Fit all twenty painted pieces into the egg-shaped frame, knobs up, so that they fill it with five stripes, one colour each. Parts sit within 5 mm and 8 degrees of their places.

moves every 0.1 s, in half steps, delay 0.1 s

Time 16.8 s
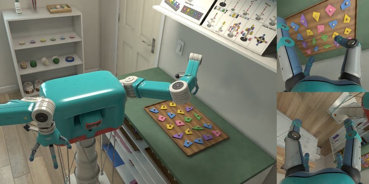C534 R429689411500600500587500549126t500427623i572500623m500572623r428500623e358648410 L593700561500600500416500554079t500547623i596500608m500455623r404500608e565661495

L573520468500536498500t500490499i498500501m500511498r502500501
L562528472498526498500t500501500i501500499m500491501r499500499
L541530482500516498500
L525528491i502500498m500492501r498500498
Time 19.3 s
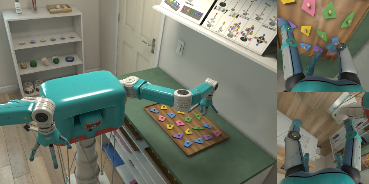C534 R429689411500600500587500549126t500427623i572500623m500572623r428500623e358648410 L622735548500600500493500600013t500514621i592500612m500488620r406500611e571675497

L500576500t500507505i505500496m500489506r498500498
L500558500i503500497r499500499
L500540500m500490505r497500497
L498524502i503500497
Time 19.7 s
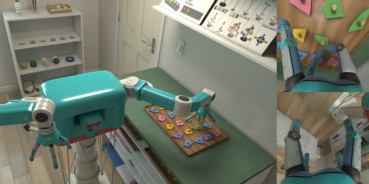C534 R429689411500600500587500549126t500427623i572500623m500572623r428500623e358648410 L623752548500600500493500600013t500515622i593500611m500488621r406500611e572684498

L498514500
L498506502
hold
hold
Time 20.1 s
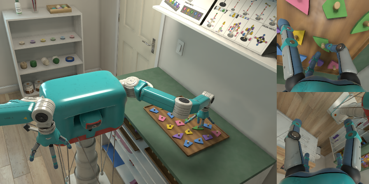C534 R429688411500600500587500549126t500427623i572500623m500572623r428500623e358648410 L622756548500600500493500600021t500517623i593500611m500483623r406500610e573687498

hold
hold
L500504500
L500510500
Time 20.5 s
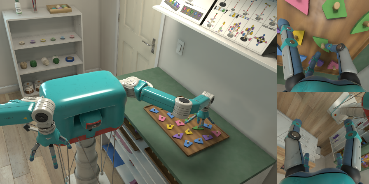C534 R429688411500600500587500549126t500427623i572500623m500572623r428500623e358648410 L622756548500600500493500600021t500517623i593500611m500483623r406500610e573687498

L498518502
L498520502t500496500m500503500r498500498
L500514500t500495500m500504500
L500506500t500495500m500504500
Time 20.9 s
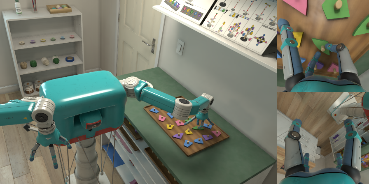C534 R429689411500600500587500549126t500427623i572500623m500572623r428500623e358648410 L622760548500600500493500600020t500516623i593500611m500483623r406500610e573689498

Lt500495500m500505500
Lt500495500m500505500
Lt500495500
Lt500498498m500503498
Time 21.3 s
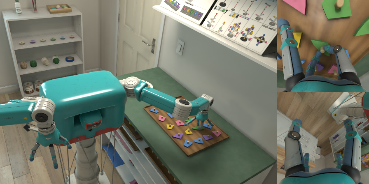C534 R429688411500600500587500549126t500427623i572500623m500572623r428500623e358648410 L623761548500600500493500600010t500511624i593500611m500487623r406500611e573689498

L498496502t500494496i501500499m500510494r499500499
L496482503t500489493i499500501m500517490r502500502
L491464508t500488493i496500503m500518490r505500504
L477450518500502500500t500488493i495500504m500517490r506500504
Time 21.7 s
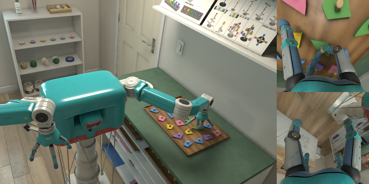C534 R429689411500600500587500549126t500427623i572500623m500572623r428500623e358648410 L622760548500600500493500600007t500510623i592500612m500489622r407500611e573689498

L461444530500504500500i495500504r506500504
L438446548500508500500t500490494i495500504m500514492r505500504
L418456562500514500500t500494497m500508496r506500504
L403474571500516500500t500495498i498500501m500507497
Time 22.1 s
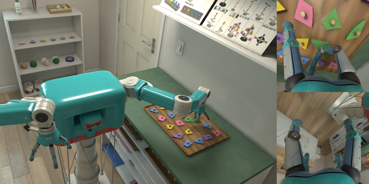C534 R429689411500600500587500549126t500427623i572500623m500572623r428500623e358648410 L614749554500600500496500600007t500509623i587500616m500489622r414500616e572681497

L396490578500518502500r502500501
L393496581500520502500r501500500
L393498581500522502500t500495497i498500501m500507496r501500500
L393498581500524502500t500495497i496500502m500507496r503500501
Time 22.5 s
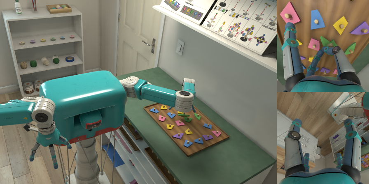C534 R429689411500600500587500549126t500427623i572500623m500572623r428500623e358648410 L592746570501600500509500600000t500506621i585500617m500494621r418500619e574677502

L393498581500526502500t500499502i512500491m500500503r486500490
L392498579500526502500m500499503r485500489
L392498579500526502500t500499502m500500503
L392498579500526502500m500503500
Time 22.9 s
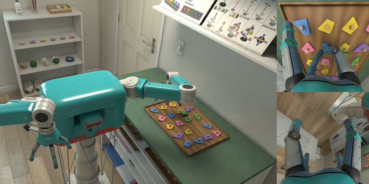C534 R429689411500600500587500549126t500427623i572500623m500572623r428500623e358648410 L569746587500600499527501596000t500505623i591500613m500493623r410500614e581676518

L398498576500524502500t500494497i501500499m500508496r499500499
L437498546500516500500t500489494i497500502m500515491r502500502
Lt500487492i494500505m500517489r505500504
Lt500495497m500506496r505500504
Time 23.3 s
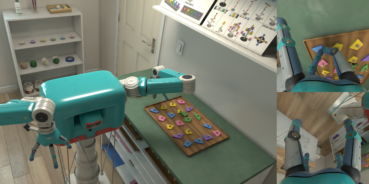C534 R429688411500600500587500549126t500427623i572500623m500572623r428500623e358648410 L550746601500600499542501591000t500504623i595500610m500495623r405500609e584675540

L502498498500500500500t500497498i495500504m500504497r505500504
L510498498500500500500t500501499i498500501m500501499r502500501
L525498493502500500500t500507500i503500498m500494500r497500498
L546498483t500513500i507500495m500489500r494500496
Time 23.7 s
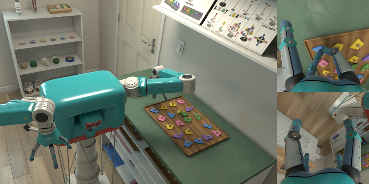C534 R429688411500600500587500549126t500427623i572500623m500572623r428500623e358648410 L550746601500600499542501591000t500504623i589500614m500494623r410500613e584675540

L561498477t500512500m500488500r494500495
L576498472m500491501
L588498468i502500498
L595498466500502500500r497500497
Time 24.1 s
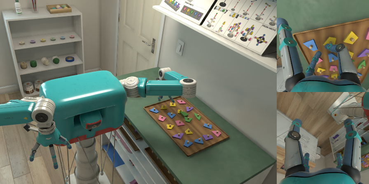C534 R429688411500600500587500549126t500427623i572500623m500572623r428500623e358648410 L563746596500600500542500591019t500517623i595500610m500484623r406500610e583676529

L595498464r497500497
L595500464t500499500
L593500467
L588502470
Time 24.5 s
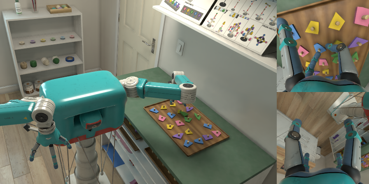C534 R429688411500600500587500549126t500427623i572500623m500572623r428500623e358648410 L583746589499600500543500590022t500518623i595500610m500482623r407500611e581677518

L578504471500502498500
L563504478
L546504483
L529504491
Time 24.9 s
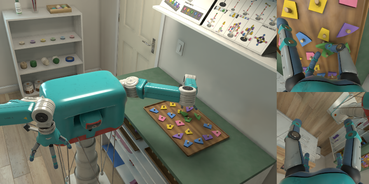C534 R429689411500600500587500549126t500427623i572500623m500572623r428500623e358648410 L600747582500600500544500590021t500517623i595500610m500482623r407500611e580679514

L517504495
L508502499
hold
hold
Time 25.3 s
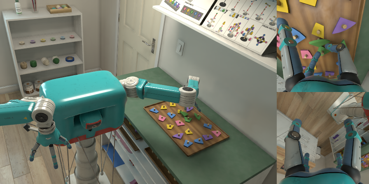C534 R429688411500600500587500549126t500427623i572500623m500572623r428500623e358648410 L605748581500600500544500590021t500517623i595500610m500482623r407500611e580680514

L496498503497492496500t500502500m500499500
L494498503495486493500
L494498503492482489500
L492498503492478489500
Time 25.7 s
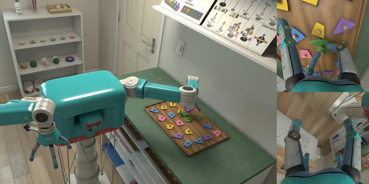C534 R429689411500600500587500549126t500427623i572500623m500572623r428500623e358648410 L605748581502600499540500592022t500518623i595500610m500482623r407500611e580679515

L491498504490474488500
L492498503487472486500
L492498503485470486500
L491498506485468486500
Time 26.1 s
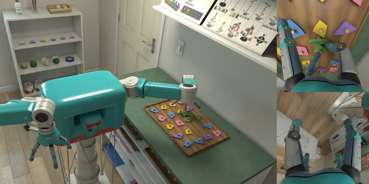C534 R429689411500600500587500549126t500427623i572500623m500572623r428500623e358648410 L603749581513599492522505598024t500519623i595500610m500482623r407500611e581675517

L489498506483466485500
L489500504479464486500
L489500504477464486500
L489498504477464486500
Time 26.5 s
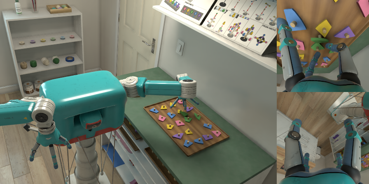C534 R429689411500600500587500549126t500427623i572500623m500572623r428500623e358648410 L602749582526595485497517599024t500519623i595500610m500482623r407500611e581671523

L491498504475464486500
L489500504473466489500
L489500506472466489500
L489500506470468489500
